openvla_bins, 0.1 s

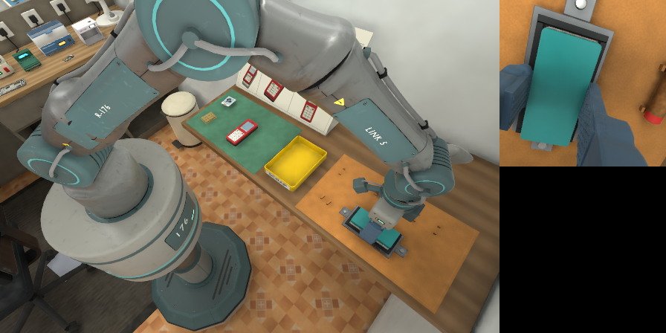R 311 127 603, 17 51 84, 68 -68 27, 44. Base. Camera 627, -11 -57 -81

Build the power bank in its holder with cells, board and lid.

128 127 127 127 128 128 165 128 128 128
